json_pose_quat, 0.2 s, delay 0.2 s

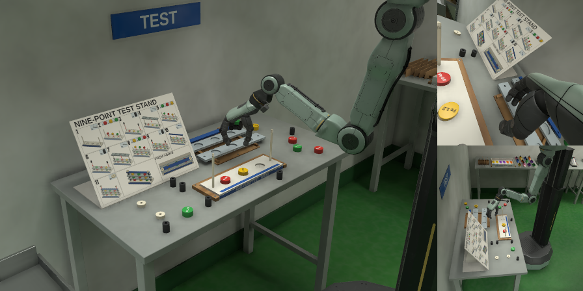R 590 -49 93, 0 -2 -100, 99 14 0, 47, tips 19 23 149, 31 89 150, 8 90 150, -13 48 79. Base. Camera 25 1521 863, 34 -84 -43, -93 -38 0
{"arm": {"position": [0.590, -0.049, 0.093], "rotation": [0.005, 0.656, 0.755, -0.007], "gripper": 0.047, "thumb": [0.019, 0.023, 0.149], "index": [0.031, 0.089, 0.150], "middle": [0.008, 0.090, 0.150], "ring": [-0.013, 0.048, 0.079]}, "base": [0.000, 0.000, 0.000]}

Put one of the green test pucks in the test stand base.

{"arm": {"position": [0.555, -0.134, 0.088], "rotation": [0.013, 0.682, 0.731, -0.014], "ring": [-0.013, 0.049, 0.079]}}
